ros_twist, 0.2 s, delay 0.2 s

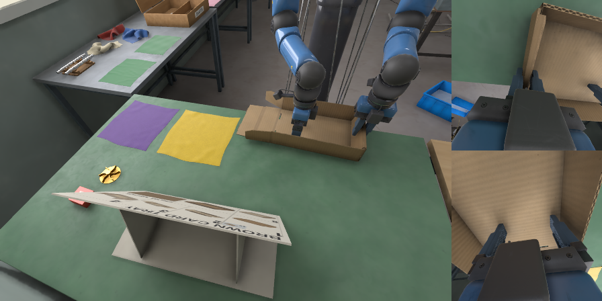R 447 -68 15, 0 0 -100, 100 -5 0, 94. L 426 131 40, -1 -4 -100, -5 -100 4, 19. Base. Camera 1029 -95 578, -59 -27 -76, -31 95 -9

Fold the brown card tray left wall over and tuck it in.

right_twist: {linear: {x: 0.000, y: 0.000, z: 0.000}, angular: {x: 0.00, y: 0.00, z: 0.00}}
right_gripper: {position: 0.094}
left_twist: {linear: {x: -0.004, y: -0.002, z: -0.043}, angular: {x: 0.00, y: 0.00, z: 0.00}}
left_gripper: {position: 0.031}
cmd_vel: {linear: {x: 0.000, y: 0.000}, angular: {z: 0.00}}
